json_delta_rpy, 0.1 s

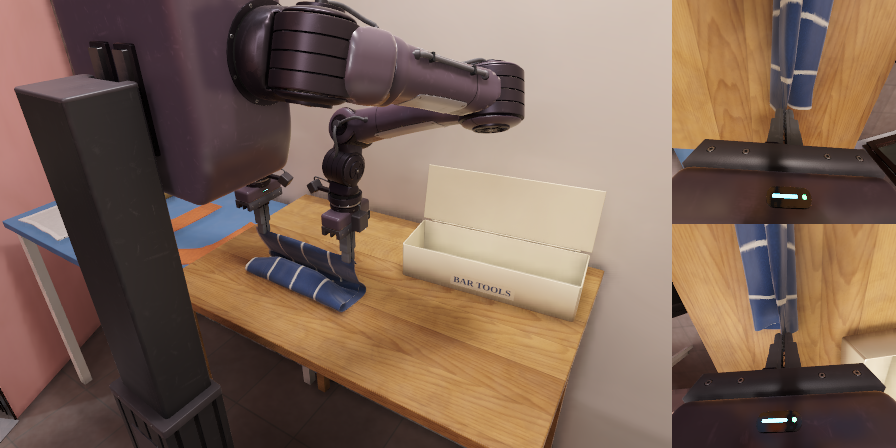R 322 -63 109, 1 0 -100, 100 3 1, 2. L 314 190 108, 0 0 -100, -100 -4 0, 2. Base. Camera -359 -604 659, 68 56 -48, 62 -78 -5

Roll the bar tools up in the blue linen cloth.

{"right": {"position": {"x": -16.6, "y": -0.5, "z": -6.3}, "grip": 0.00}, "left": {"position": {"x": -15.9, "y": -0.6, "z": -5.8}, "grip": 0.00}}
